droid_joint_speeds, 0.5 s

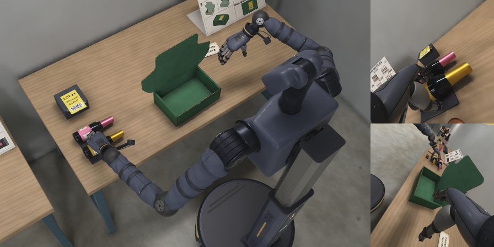R joints 40 47 -33 97 88 -80 -48, 511 -219 983, 1 3 -100, 20 98 3, 96, tips 15 -12 123, 21 106 124, 4 106 126, -12 106 122, -28 104 102. L joints 5 43 -4 76 58 -28 -17, 572 478 817, 31 -1 -95, -95 2 -31, 72, tips 15 -3 125, 21 -90 126, 4 -90 126, -13 -91 122, -27 -92 108. Torso joints 765. Base. Camera -336 769 2502, 39 -34 -86, -60 -80 4

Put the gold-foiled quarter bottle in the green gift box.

[0.00, 0.00, 0.00, 0.00, 0.00, 0.00, 0.00, 0.00, 0.000, 0.000, 0.000, 0.000, 0.000, 0.000, 0.000, 0.000, 0.000, 0.000, 0.000, 0.000, 0.000, 0.000, 0.000, 0.01, 0.00, 0.00, -0.01, 0.00, 0.00, 0.00, 0.50, 0.000, -0.025, 0.000, 0.000, 0.025, 0.000, 0.000, 0.027, 0.000, 0.000, 0.026, 0.000, 0.000, 0.027, 0.001, 0.000, 0.000, 0.000, 0.000]
